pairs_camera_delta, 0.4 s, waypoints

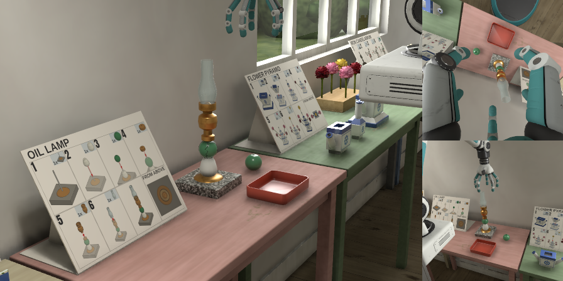R 126 -317 1763, 2 96 29, -92 13 -38, 132, tips 0 -74 147, 69 -23 147, 43 59 147, -43 59 147, -69 -23 147. Camera 687, -1 -96 -29

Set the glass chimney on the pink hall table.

position x=-94 y=+13 z=-11 rotation rx=+0.4 ry=+32.2 rz=+10.3 grip=-28 thumb thumb_x=+0 thumb_y=+10 thumb_z=+0 index index_x=-17 index_y=+6 index_z=+0 middle middle_x=-11 middle_y=-14 middle_z=+0 ring ring_x=+11 ring_y=-14 ring_z=+0 little little_x=+17 little_y=+5 little_z=+0
